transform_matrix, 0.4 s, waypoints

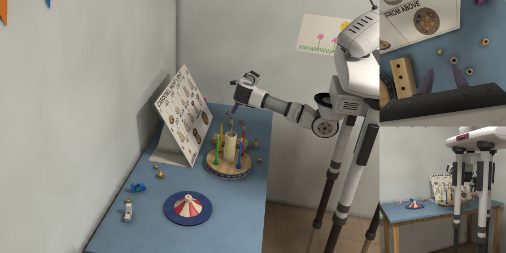R 660 -440 933, 37 -4 -93, -9 -100 1, 44. Base. Camera 508 1432 1912, 18 -84 -51, -97 -23 3
matrix: 0.927 -0.085 0.365 0.660 -0.075 -0.996 -0.042 -0.440 0.367 0.011 -0.930 0.933; gripper: 0.044
base: 0.000 0.000 0.000

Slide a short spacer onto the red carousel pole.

matrix: 0.831 -0.130 0.540 0.701 -0.104 -0.991 -0.079 -0.591 0.546 0.010 -0.838 0.873
